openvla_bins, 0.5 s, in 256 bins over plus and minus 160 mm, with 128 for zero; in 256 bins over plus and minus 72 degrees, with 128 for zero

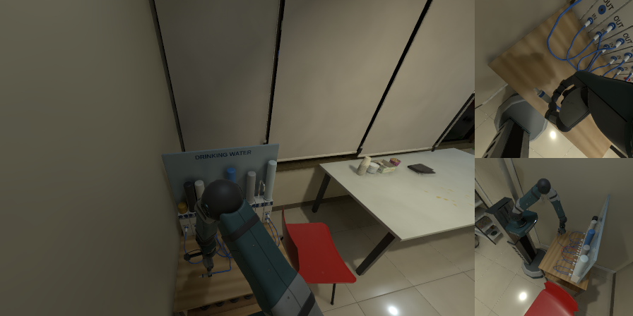R -122 540 726, 21 97 -13, -17 17 97, 0, tips 19 39 106, 20 55 108, 7 44 67. Camera 1775, 0 -84 -54

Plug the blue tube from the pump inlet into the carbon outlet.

70 97 175 142 186 185 0 128 130 127 128 126 127 128 129 126
